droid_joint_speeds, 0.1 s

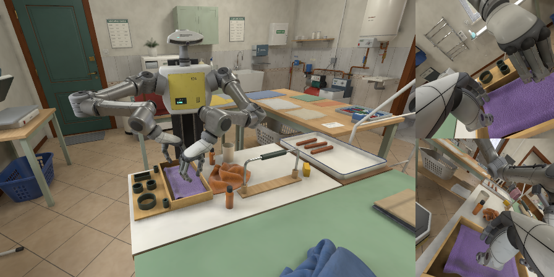R joints 66 59 -65 113 103 -54 -32, 577 -113 889, 0 3 -100, -3 100 3, 26, tips 15 29 134, 25 72 135, 7 72 135, -11 72 132. L joints 63 22 -45 82 70 -70 -13, 712 -53 889, 1 -3 -100, -31 95 -4, 26, tips 15 -29 134, 25 -72 135, 6 -73 136, -11 -72 131. Torso joints 657. Base. Camera 1399 -105 1344, -90 15 -41, 18 98 -3

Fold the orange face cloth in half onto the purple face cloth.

[0.05, -0.10, -0.17, 0.07, -0.72, 0.27, 1.10, 0.75, 0.000, 0.000, 0.000, 0.000, 0.000, 0.000, 0.000, 0.000, 0.000, 0.000, 0.000, 0.000, -0.42, 0.48, 0.13, 0.71, -0.31, -0.02, 0.56, 0.74, 0.000, 0.000, 0.000, 0.000, 0.000, 0.000, 0.000, 0.000, 0.000, 0.000, 0.000, 0.000, 0.001, 0.000, 0.000, 0.00]
